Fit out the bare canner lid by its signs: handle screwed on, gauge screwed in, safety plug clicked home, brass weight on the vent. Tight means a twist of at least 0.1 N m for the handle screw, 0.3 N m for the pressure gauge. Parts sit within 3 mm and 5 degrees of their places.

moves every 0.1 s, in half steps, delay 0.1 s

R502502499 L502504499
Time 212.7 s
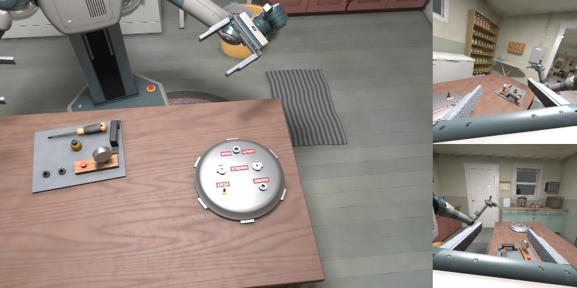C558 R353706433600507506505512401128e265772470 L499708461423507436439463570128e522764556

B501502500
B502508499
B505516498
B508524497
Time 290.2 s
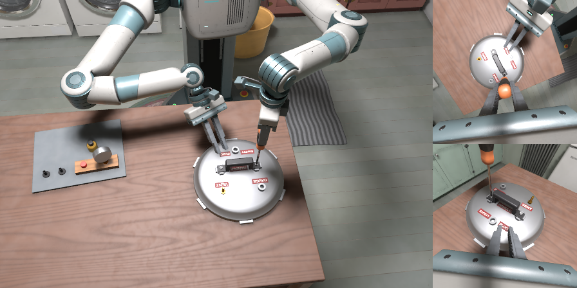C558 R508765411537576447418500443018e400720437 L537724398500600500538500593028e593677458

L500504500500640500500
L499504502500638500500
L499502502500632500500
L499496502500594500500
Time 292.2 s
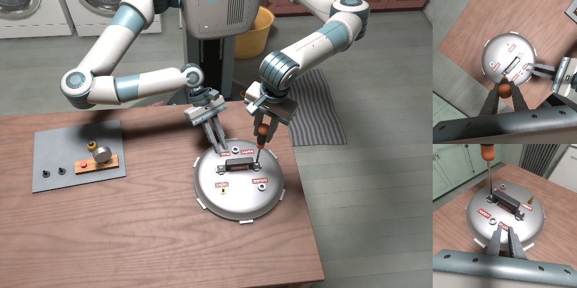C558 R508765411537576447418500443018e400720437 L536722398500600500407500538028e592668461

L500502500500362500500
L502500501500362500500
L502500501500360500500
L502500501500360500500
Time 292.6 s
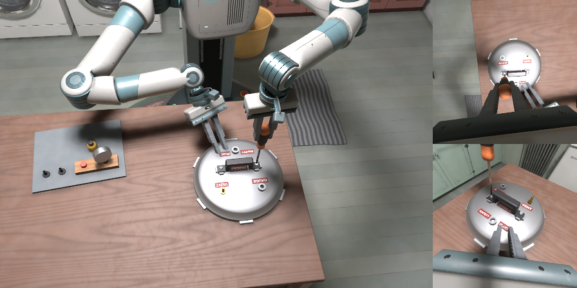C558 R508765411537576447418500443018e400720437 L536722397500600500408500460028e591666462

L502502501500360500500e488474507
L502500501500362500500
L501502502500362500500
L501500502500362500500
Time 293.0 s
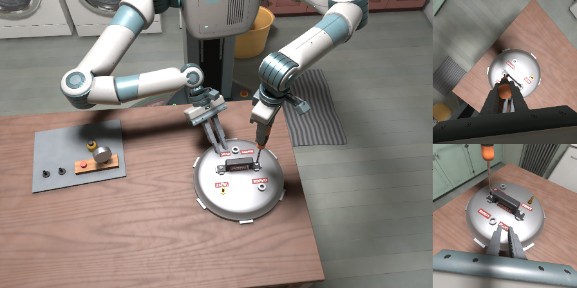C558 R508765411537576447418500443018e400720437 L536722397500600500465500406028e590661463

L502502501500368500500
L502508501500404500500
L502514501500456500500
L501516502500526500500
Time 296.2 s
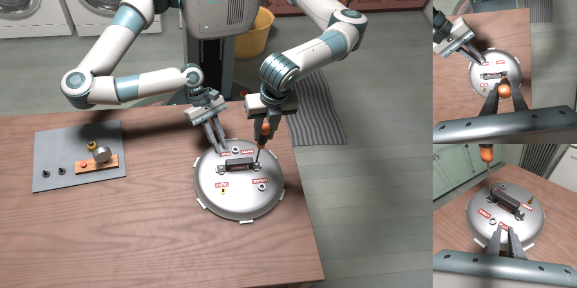C558 R508765411537576447418500443018e400720437 L536723397499600500599501516028e592676459

hold
L501500502498454499500
L501500502498410499500
L501500502500376500500
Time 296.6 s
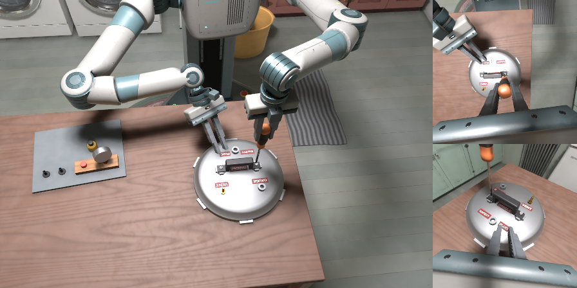C558 R508765411537576447418500443018e400720437 L536723397500600500596500528028e592676459

L501500502500366500500
L501502502500364500500
L501502504500362500500
L501502504499362502500e499482504
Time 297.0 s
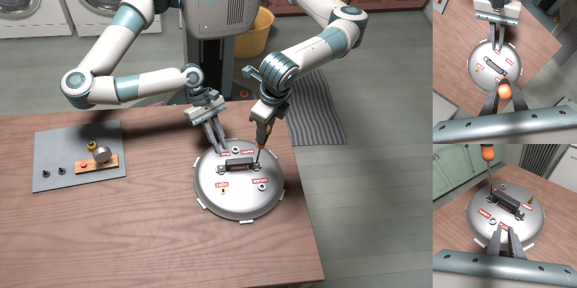C558 R508765411537576447418500443018e400720437 L536723398500600500541500591028e592674459

L499500502499362502500
L499500502499362502500
L499500502499360502500
L499502502500360500500
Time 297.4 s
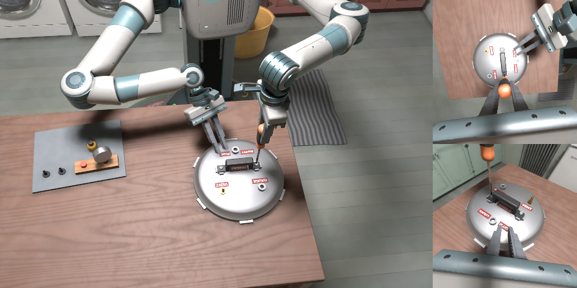C558 R508765411537576447418500443018e400720437 L536723398500600500463500593028e592671460

L501500502500360500500
L499500502500362500500
L500500500500362500500
L500502500499362502500
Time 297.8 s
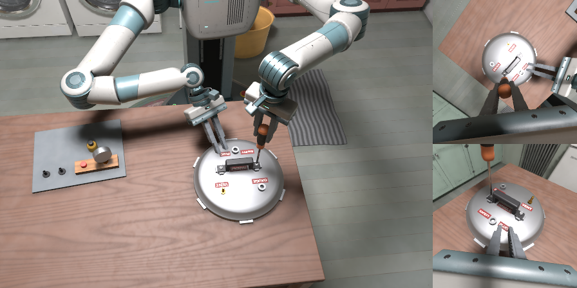C558 R508765411537576447418500443018e400720437 L536722398500600500408500538028e592669461

L502502501500360500500
L502500501500360500500e492476508
L501500502500360500500
L502500501500362500500
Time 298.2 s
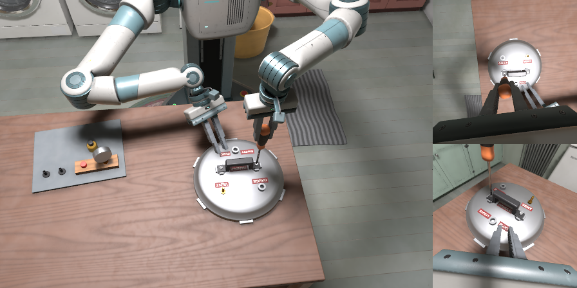C558 R508765411537576447418500443018e400720437 L536723397500600500408500460028e591665462

L502500501500362500500
L502502501500360500500
L502502501500360500500
L502500501499360502500
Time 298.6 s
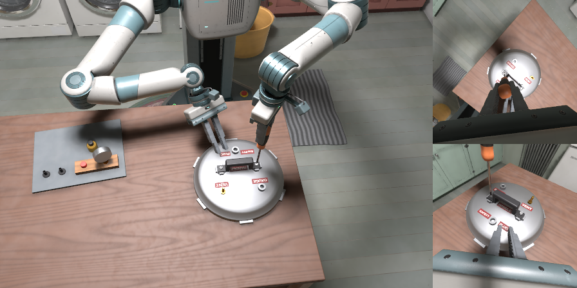C558 R508765411537576447418500443018e400720437 L536723397500600500466500406028e590662463

L502502501500368500500
L501508502500406500500
L501514502500456500500
L501514502500526500500
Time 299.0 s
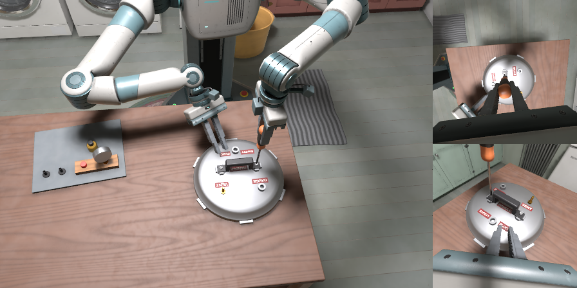C558 R508765411537576447418500443018e400720437 L536723397500600500523500403028e589659464

L501510502500582500500
L499506502500618500500
L499504504500632500500
L501504504500638500500
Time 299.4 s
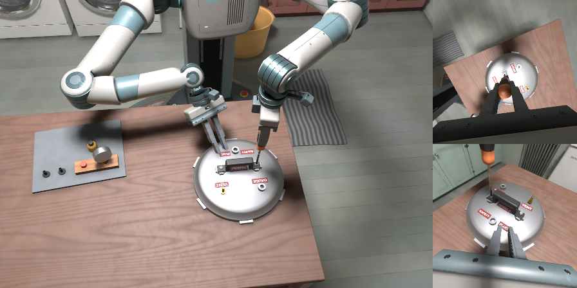C558 R508765411537576447418500443018e400720437 L536724397500600500469500405028e590663463

L501504504500638500500
L501504502500640500500
L501504502500638500500
L501504502500640500500
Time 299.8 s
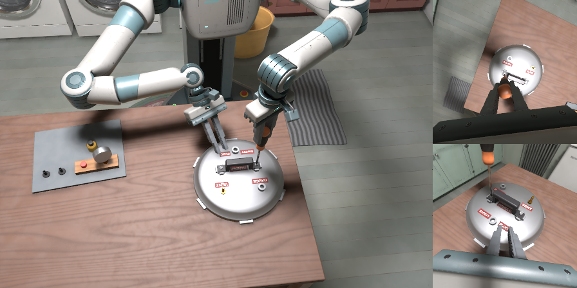C558 R508765411537576447418500443018e400720437 L536724397500600500410500457028e591666462

L503504503500638500500
L503504503500640500500e500514494
L503504503500638500500
L501504502500640500500
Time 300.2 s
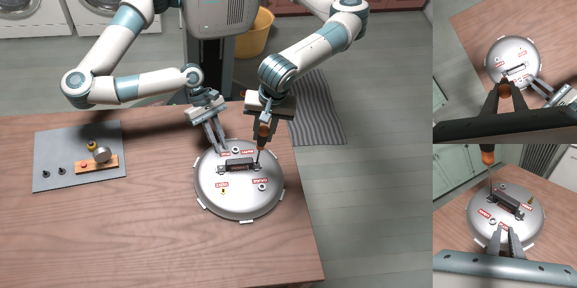C558 R508765411537576447418500443018e400720437 L536724398500600500406500535028e592669461

L501504502500638500500
L502504501500640500500
L502504501500640500500
L502504501500640500500
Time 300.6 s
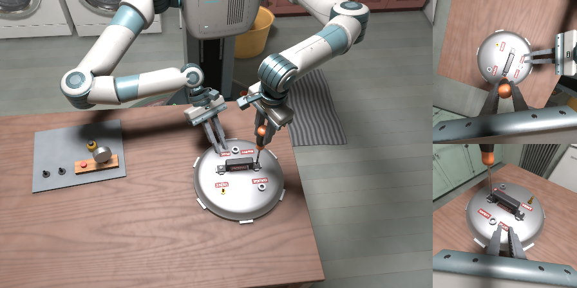C558 R508765411537576447418500443018e400720437 L536724398500600500460500592028e592672460

L502504501500638500500
L502504501500638500500
L502504501499638502500
L502504501500640500500
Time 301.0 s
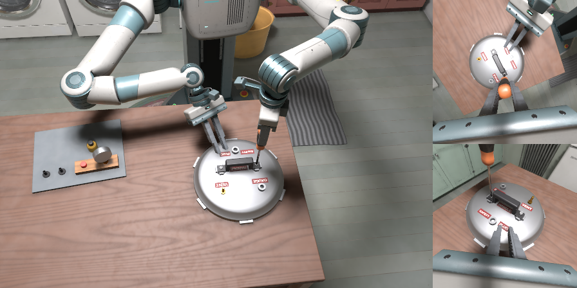C558 R508765411537576447418500443018e400720437 L536724398500600500528500596028e593674459

L502504501500640500500
L499504502500640500500
L499502502500632500500
L499496502500594500500
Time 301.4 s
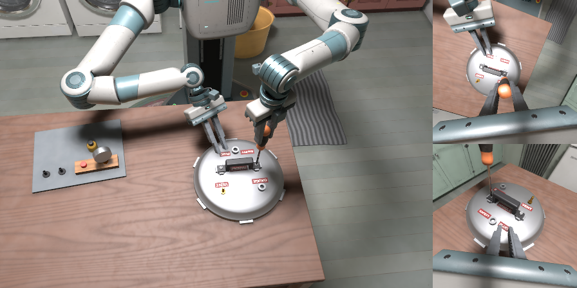C558 R508765411537576447418500443018e400720437 L537724397500600500593500538028e593677459

L499488502500544500500
L501488502500476500500
L501492502499418502500
L501498502499382502500
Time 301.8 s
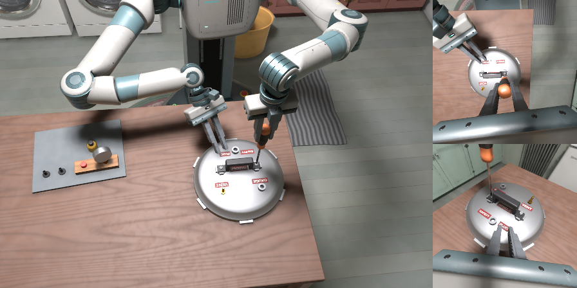C558 R508765411537576447418500443018e400720437 L536723397500600500593500536028e592676459

L501500502499366502500e497482503
L501500504500362500500
L501500504500362500500
L499500504499362502500
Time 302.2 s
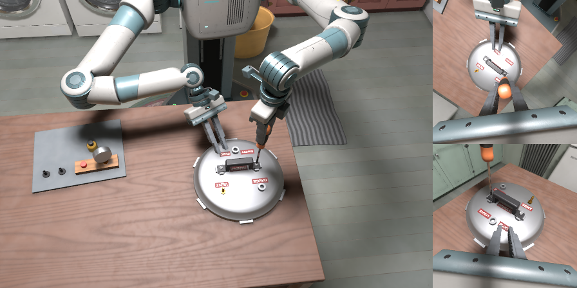C558 R508765411537576447418500443018e400720437 L536723398500600500550500587028e592674459

L499500502499362502500
L499502502499360502500
L499502502499360502500
L499502502500360500500
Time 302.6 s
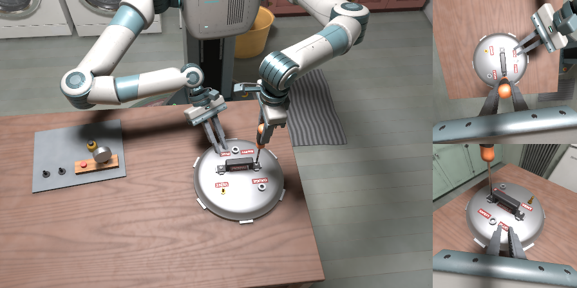C558 R508765411537576447418500443018e400720437 L536723398500600500463500593028e593671460

L501500502500362500500
L499500502500362500500
L500500500500362500500e490478506
L500502500499360502500
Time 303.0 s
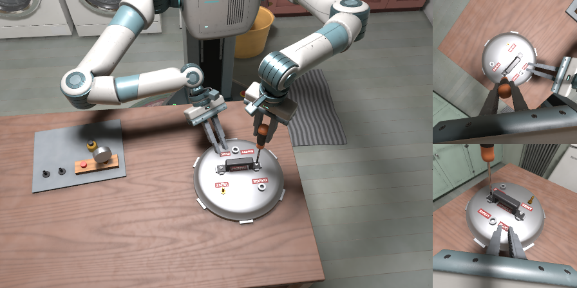C558 R508765411537576447418500443018e400720437 L536723398500600500408500538028e592669461

L502502501499360502500
L502500501499360502500
L502500501500362500500
L502500501500362500500
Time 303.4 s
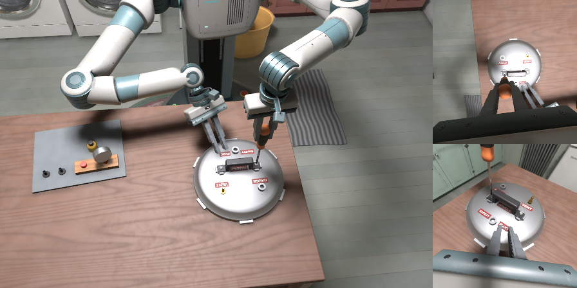C558 R508765411537576447418500443018e400720437 L536723398500600500405499469028e592666462

L500500500500362500500
L502500501500360500500
L502502501500360500500
L502502501500360500500
